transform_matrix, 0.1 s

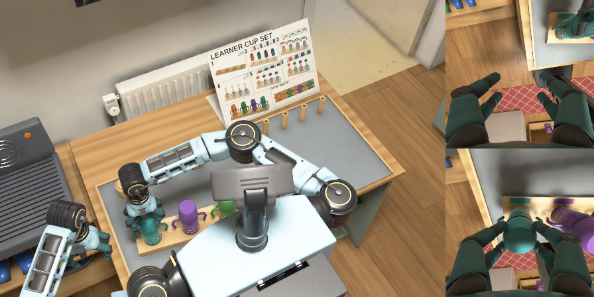R 381 171 159, 0 0 -100, -15 -99 0, 37, tips 19 -26 131, 19 27 131, -19 27 131, -19 -28 131. L 300 343 245, 0 0 -100, -18 -98 0, 60, tips 19 38 131, 19 -38 131, -19 -39 131, -19 38 131. Base. Camera -320 229 1403, 54 -24 -81, -45 -89 -3
right matrix: 0.989 -0.150 0.001 0.381 -0.150 -0.989 0.003 0.171 0.001 -0.003 -1.000 0.159; gripper: 0.037; thumb: 0.019 -0.026 0.131; index: 0.019 0.027 0.131; middle: -0.019 0.027 0.131; ring: -0.019 -0.028 0.131
left matrix: 0.984 -0.178 0.000 0.300 -0.178 -0.984 0.001 0.343 0.000 -0.001 -1.000 0.245; gripper: 0.060; thumb: 0.019 0.038 0.131; index: 0.019 -0.038 0.131; middle: -0.019 -0.039 0.131; ring: -0.019 0.038 0.131
base: 0.000 0.000 0.000

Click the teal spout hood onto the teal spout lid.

right matrix: 0.989 -0.150 0.000 0.381 -0.150 -0.989 0.003 0.171 -0.001 -0.003 -1.000 0.157; gripper: 0.041; thumb: 0.019 -0.029 0.131; index: 0.019 0.031 0.131; middle: -0.019 0.030 0.131; ring: -0.019 -0.031 0.131
left matrix: 0.984 -0.178 0.000 0.301 -0.178 -0.984 0.000 0.343 0.000 0.000 -1.000 0.245
